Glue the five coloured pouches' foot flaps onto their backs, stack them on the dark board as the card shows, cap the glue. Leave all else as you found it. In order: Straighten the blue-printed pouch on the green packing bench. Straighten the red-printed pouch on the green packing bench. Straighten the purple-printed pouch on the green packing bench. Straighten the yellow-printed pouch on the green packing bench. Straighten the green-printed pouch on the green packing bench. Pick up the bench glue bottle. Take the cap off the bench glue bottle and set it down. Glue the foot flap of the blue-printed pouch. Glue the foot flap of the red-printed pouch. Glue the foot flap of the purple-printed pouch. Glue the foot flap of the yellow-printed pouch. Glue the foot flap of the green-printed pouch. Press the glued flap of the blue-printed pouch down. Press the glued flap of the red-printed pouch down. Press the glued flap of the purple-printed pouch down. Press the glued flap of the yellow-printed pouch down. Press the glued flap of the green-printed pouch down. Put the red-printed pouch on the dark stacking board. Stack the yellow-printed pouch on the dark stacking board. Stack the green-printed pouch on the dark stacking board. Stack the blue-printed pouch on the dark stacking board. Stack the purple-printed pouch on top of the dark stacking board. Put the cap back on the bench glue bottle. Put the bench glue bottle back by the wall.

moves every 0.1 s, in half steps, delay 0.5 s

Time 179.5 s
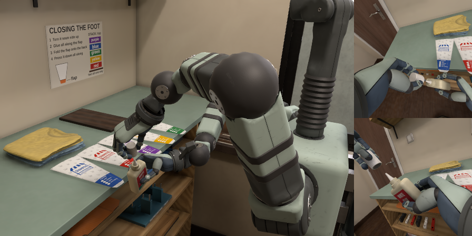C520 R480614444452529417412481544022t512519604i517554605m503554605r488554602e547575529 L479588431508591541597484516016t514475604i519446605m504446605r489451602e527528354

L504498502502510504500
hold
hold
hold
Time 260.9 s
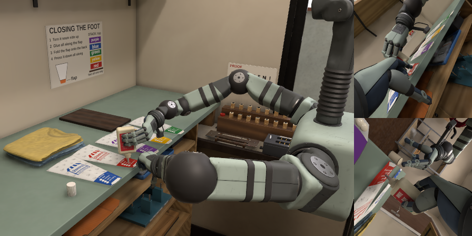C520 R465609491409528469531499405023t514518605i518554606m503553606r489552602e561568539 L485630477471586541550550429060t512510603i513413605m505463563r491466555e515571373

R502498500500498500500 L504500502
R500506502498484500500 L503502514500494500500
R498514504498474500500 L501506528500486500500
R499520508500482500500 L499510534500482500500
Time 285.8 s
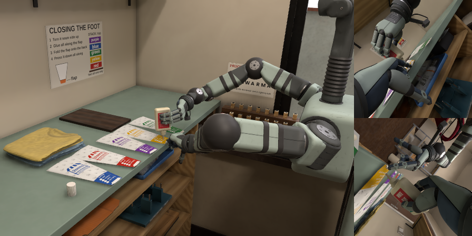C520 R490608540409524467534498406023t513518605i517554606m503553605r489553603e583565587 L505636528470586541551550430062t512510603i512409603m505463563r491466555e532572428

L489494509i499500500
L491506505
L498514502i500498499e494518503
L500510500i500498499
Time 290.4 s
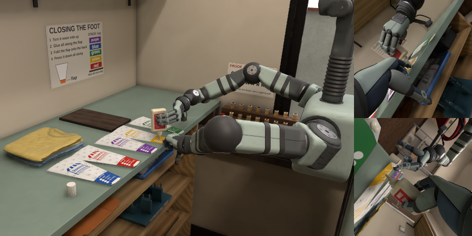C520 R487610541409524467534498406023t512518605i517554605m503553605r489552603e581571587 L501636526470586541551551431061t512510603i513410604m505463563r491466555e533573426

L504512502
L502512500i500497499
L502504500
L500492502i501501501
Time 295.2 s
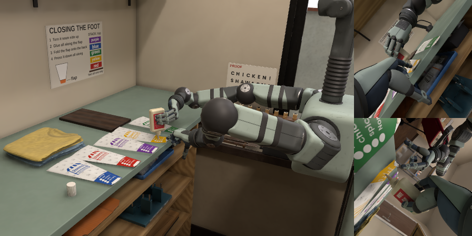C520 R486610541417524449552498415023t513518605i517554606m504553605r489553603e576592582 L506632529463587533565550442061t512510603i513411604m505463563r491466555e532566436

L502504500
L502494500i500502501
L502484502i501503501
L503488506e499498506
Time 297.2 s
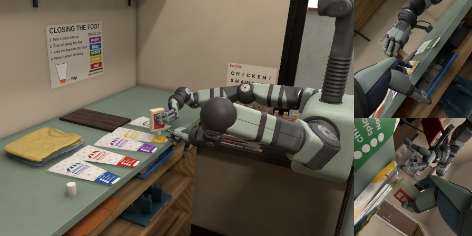C520 R486609541418524449552498415023t513518605i517554606m504553605r489553603e576591583 L507631530463587533565550442060t512510603i513412604m505463563r491466555e532565438

hold
hold
R506498497 L504498500
Rm500496499
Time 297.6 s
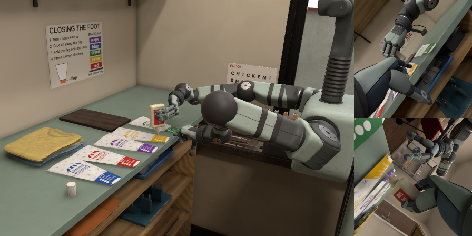C520 R486606541418524449552498415023t513518605i517554606m504553605r489553603e576589583 L512630531463587533565550442061t512510603i513411604m505463563r491466555e532562441

hold
hold
R506506501 L497502510
R508514501 L494508520
R506516501 L492510523
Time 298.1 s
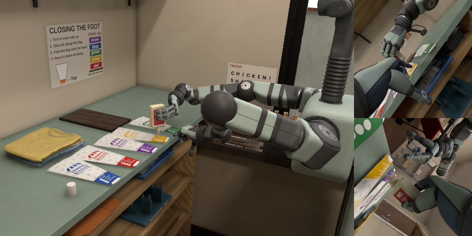C520 R486606541417524449552498415023t513518605i517554606m504553605r489553603e576589583 L512630531463587533565550442061t512510603i513411604m505463563r491466555e532562441

R504512500 L490508521
R506508499 L487506515
R506506499 L485504507
L488504503e496514500
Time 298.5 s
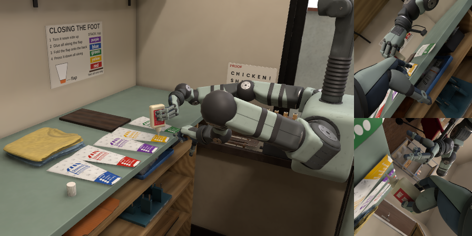C520 R486606541417524449552498415023t513518605i517554606m503553606r489553603e576589583 L512630532463587533565550442061t512510603i513411604m505463563r491466555e532562442

R504502498t499515497i500492498 L490504503e496514500
L492506503
L492506501
L496510502
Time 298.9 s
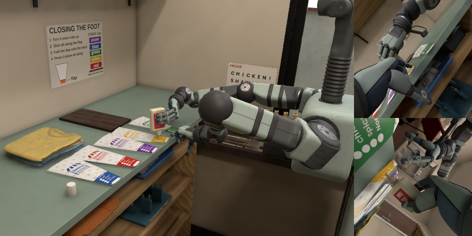C520 R486610542417524449552498415023t513518605i517554606m503553606r489553603e576591583 L509633536463587533565549442061t512510603i513411604m505463563r491466555e531564446

L500514500
L502512500
L502504500
L502494500
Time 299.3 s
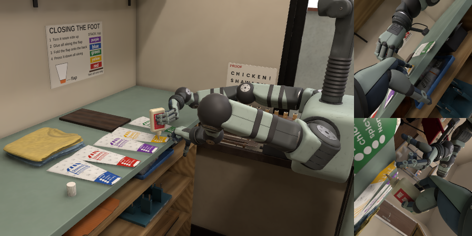C520 R486610541417524449552498415023t512518605i518554606m503554606r489553603e576591583 L506634537463587533565550442061t512510603i513411604m505463563r491466555e530566446

L502484498i500502501
L500488496i500502501
L501500492i500501500
L501510494
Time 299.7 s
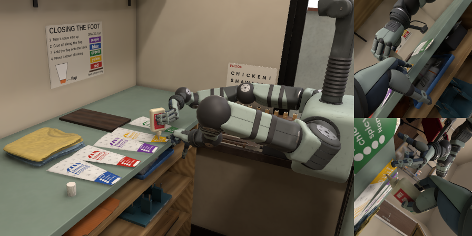C520 R486610541417524449552498415023t512518605i518554606m503554606r489553603e576591583 L506636537463587534565550443061t512510603i513409603m505463563r491466555e530567446

L500512498
L502510500i500498499
L500506498
L500498500
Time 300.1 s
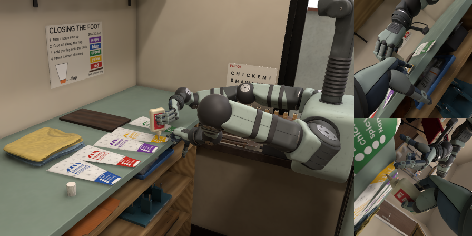C520 R486610542417524449552498415023t512518605i518554606m503554606r489553603e576591583 L506634536463587533565550442061t512510603i513411604m505463563r491466555e530566445

L500488500
L504480498
R506498499 L513476495
R506482499 L530476483e505490486
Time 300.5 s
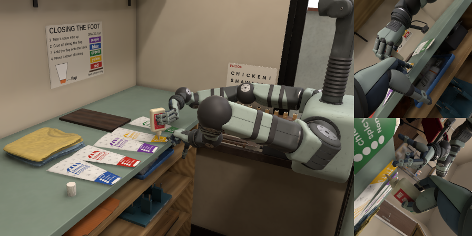C520 R486610541417524449552498415023t512518605i518554606m503554606r489553603e576591583 L506635536462586534565550443060t512510603i513412604m505463563r491466555e530567445

R504468500 L543480470
R504472498 L534488477
hold
R504496500 L504500500
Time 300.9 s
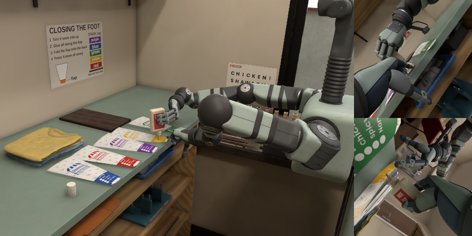C520 R486610542417524449552498415023t512518605i518554606m503554606r489553603e576591583 L506634536463587533565550442059t512510603i513414605m505463563r491466555e530565445

hold
hold
R526496521500508502500e521452532 L519498534500512500500
R548496549500516500500e541408556 L534498569500526500500
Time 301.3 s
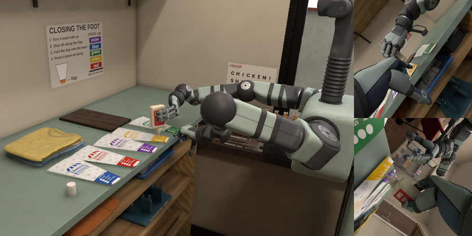C520 R486606541418524449552498415023t512518605i518554606m503554606r489553603e576589583 L512630531463587533565550442059t512510603i513414605m505463563r491466555e532563441

R558496570500522500500e551404557 L540498584500532502500
R558498568500522500500e552420543 L539498582500532502500
R556498563500522500500 L525498553500520500500
R553498559500520500500t501515497m500495498r500498499
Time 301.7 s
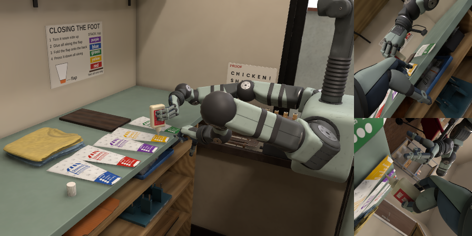C520 R486606542418524449552498415023t512518605i518554606m503554606r489553603e576589583 L512630531463587533565550442059t512510603i513414605m505463563r491466555e532563441

R535498537500512500500 L504498500502502500500
R513498511
R502500498
hold
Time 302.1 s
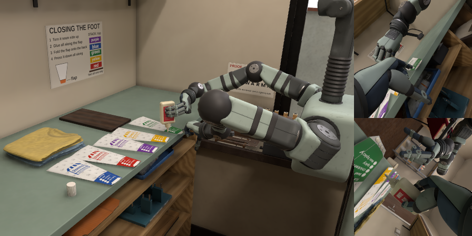C520 R496606554411524461539498408023t512518605i518554606m503554606r489553603e587568594 L520630547470587540551550430059t512510603i513414605m505463563r491466555e530564450

hold
hold
L500498498
R498498498
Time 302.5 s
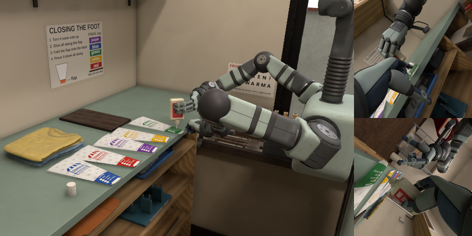C520 R503606563407523470530498405023t513518605i518554606m503553606r489552602e594561598 L521630550472587541548550428059t512510603i513414605m505463563r491466555e530564451

L500498496
hold
hold
hold
R508508499502502498500 L502518500
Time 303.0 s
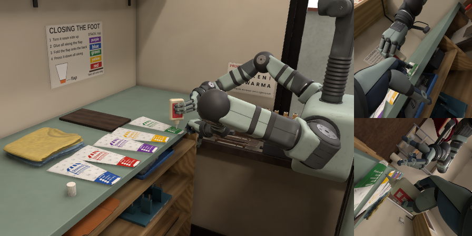C520 R503606563408524470530498405023t513518605i518554606m503553606r489552602e594561598 L521630550472587541549550428059t512510603i513414605m505463563r491466555e530564451

R512516497504502496500 L502538502
R508514497t499515496r500499500 L502546502
R504510498 L500542500
R502510498 L500524500
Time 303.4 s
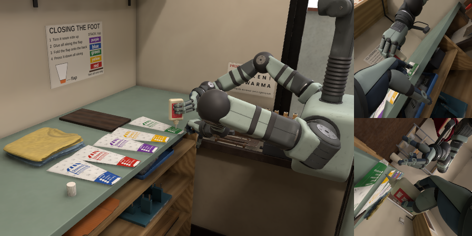C520 R503606563408524470530498405023t513518605i518554606m503553606r489552602e594561598 L521630549472587541549550428059t512510603i513414605m505463563r491466555e530564451

R502508498 L502508498
hold
hold
hold
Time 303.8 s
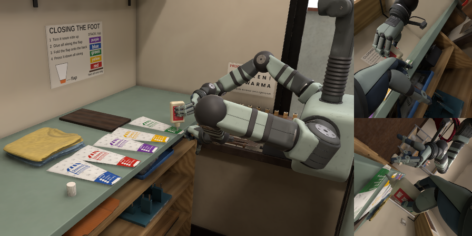C520 R504609563408526471529499404023t513518605i518554606m503553606r489552602e594560598 L521638550472587541549550428059t512510603i513414605m505463563r491466555e529569453

hold
hold
hold
L500498502
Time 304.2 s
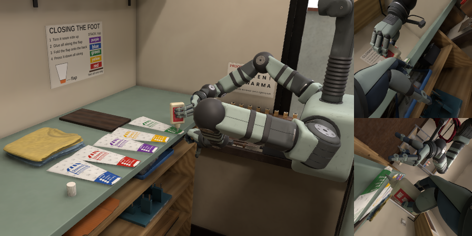C520 R504610563408525471530499404023t512518605i518554606m503553606r489553603e593561598 L521640550472587542549550428059t512510603i513414605m505463563r491466555e528571453

hold
L502500500
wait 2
L491500505
L481498508e498510500
L485492507e500502500
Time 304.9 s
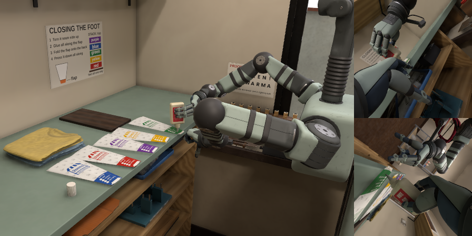C520 R504610563408525471530499404023t512518605i518554606m503553606r489553603e593561598 L521640550472587541549550428059t512510603i513414605m505463563r491466555e528571454

L494484501e502492498
L500480500e502490496
L500482500
L500484502
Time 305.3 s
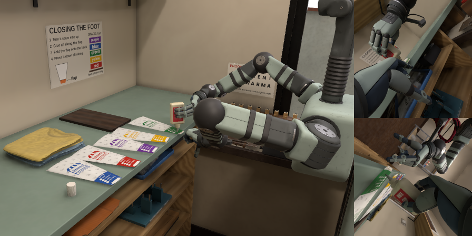C520 R504610563408525471530499404023t512518605i518554606m503553606r489553603e593561598 L519640551472587542549550428059t512510603i513414605m505463563r491466555e528571454

L498486502
L496490502
L494492501
L496494504
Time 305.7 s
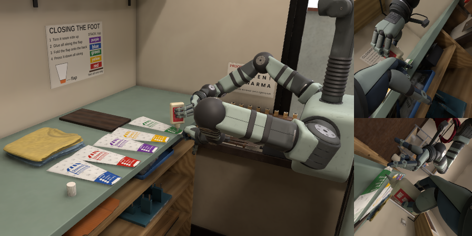C520 R504610563408525471530499404023t512518605i518554606m503553606r489553603e593561598 L518637552472587542549550428059t512510603i513414605m505463563r491466555e528571453

L496496504
L496500502
L496504502
L498508500
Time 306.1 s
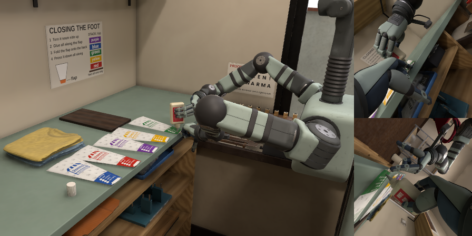C520 R504610563408525471530499404023t512518605i518554606m503553606r489553603e593561598 L517635552472587541549550428059t512510603i513414605m505463563r491466555e529569453

L500510498i499495498
R502494500 L500510498
R498486502 Li499496498
R479486510
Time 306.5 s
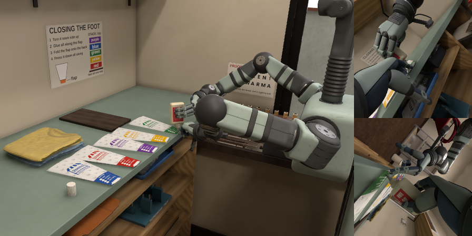C520 R504610563408525471530499404023t512518605i518554606m503553606r489553603e593561598 L516635553472587542549550428059t512510603i513414605m505463563r491466555e529569453

R464492517
R475506514 Li500499500
R493512505 L502502500
R502508498 L504494502
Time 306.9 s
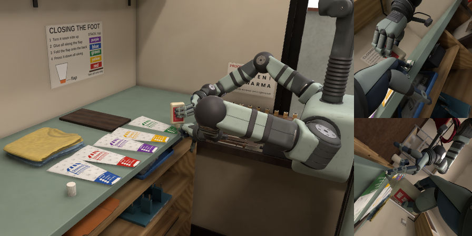C520 R504609563408526471529499404023t512518605i518554606m503553606r489553603e593561598 L515636553472586542548551429061t512510603i513410603m505463563r491466555e528570454

L506488505i501502501
L497490508
L489496507i500502501
L492506503
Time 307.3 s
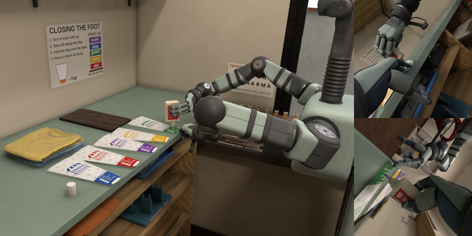C520 R498610566408526471530499404023t512518605i518554606m503553606r489553603e591566598 L515636553472586542548551429062t512510603i512409603m505463563r491466555e528570454

L498514500
L500510500
hold
L500494498
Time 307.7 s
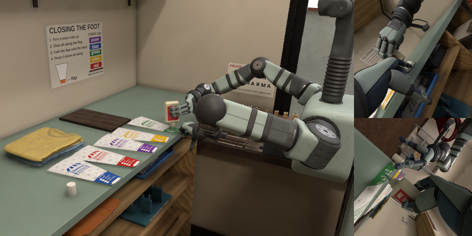C520 R499610566408525471530499404023t512518605i518554606m503553606r489553603e591567598 L515635554472587541548550428061t512510603i513410603m505463563r491466555e529569455

L504482498i500502501
Rt502515497 L516478505i500503501
L525484512i500501500
L513496513
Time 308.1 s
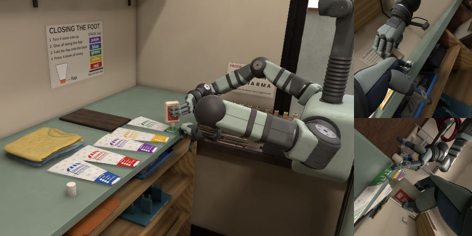C520 R499610566408525471530499404023t512518605i518554606m503553606r489553603e591567598 L514636555472586542548551429062t512510603i513409603m505463563r491466555e528570455

L497508510i500499500
L489510505i500499500
L492508501
L496510502
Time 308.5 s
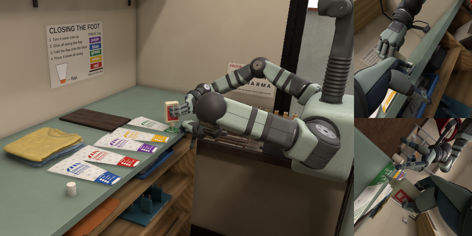C520 R498610566408525471530499404023t512518605i518554606m503553606r489553603e591567598 L516633556472586542549550428060t512510603i513412604m505463563r491466555e529568456

L500516500
hold
hold
L500494498e498506496
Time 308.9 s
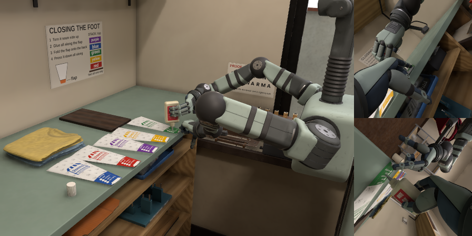C520 R498610566408525471530499404023t512518605i518554606m503553606r489553603e591567598 L516634558472587541549550428061t512510603i513411604m505463563r491466555e529568458

L500486498i500503501e501498494
L501490494i500503501
L499500492
L499510494i500499500
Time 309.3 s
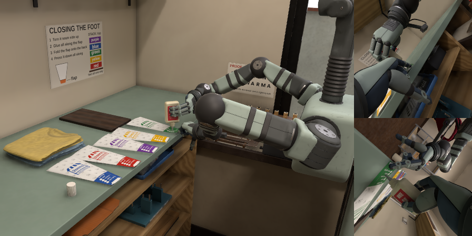C520 R499610566408525471530499404023t512518605i518554606m503553606r489553603e591567598 L515636558472586542548551429062t512510603i513409603m505463563r491466555e529569459

L498514496
hold
R502502500
L500490498i499503501
